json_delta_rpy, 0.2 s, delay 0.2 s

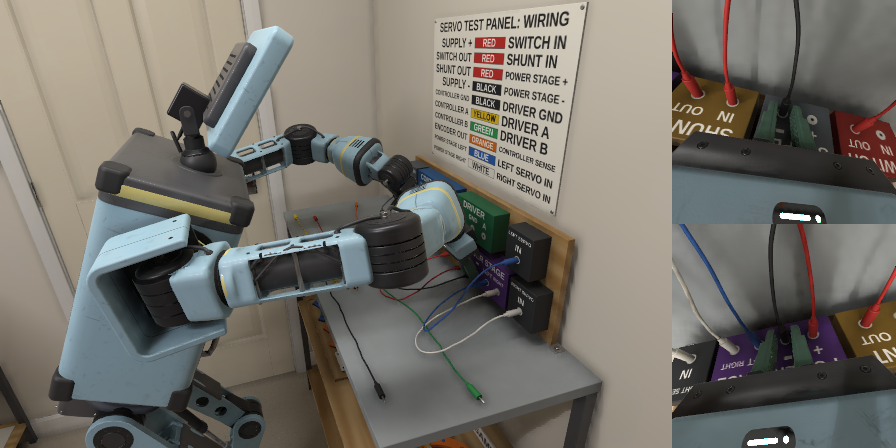R 663 -110 69, 44 1 -90, 0 100 1, 20. L 667 114 71, 44 -2 -90, -1 100 -2, 19. Base. Camera 185 -853 594, 20 89 -41, 96 -26 -7

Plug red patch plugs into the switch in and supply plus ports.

{"right": {"position": {"x": -19.0, "y": 3.4, "z": 8.8}, "rotation": {"roll": 0.0, "pitch": 0.0, "yaw": -4.7}}, "left": {"position": {"x": -16.2, "y": 14.0, "z": 9.1}, "rotation": {"roll": 0.0, "pitch": 0.0, "yaw": 4.0}}}
